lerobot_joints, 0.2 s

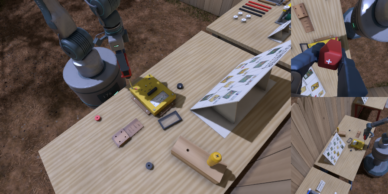R joints -23 -14 135 -1 58 -38, 297 105 221, 2 -2 -100, -88 48 -2, 41. Torso joints 100. Base. Camera 791 -85 697, -49 25 -84, 62 78 -13
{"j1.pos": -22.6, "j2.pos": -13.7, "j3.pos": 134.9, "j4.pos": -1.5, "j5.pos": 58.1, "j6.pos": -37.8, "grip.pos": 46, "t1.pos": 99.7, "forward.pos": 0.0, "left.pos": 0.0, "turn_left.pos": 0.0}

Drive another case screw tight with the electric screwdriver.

{"j1.pos": -22.1, "j2.pos": -13.7, "j3.pos": 135.0, "j4.pos": -1.0, "j5.pos": 58.3, "j6.pos": -40.6, "grip.pos": 29, "t1.pos": 99.5, "forward.pos": 0.0, "left.pos": 0.0, "turn_left.pos": 0.0}
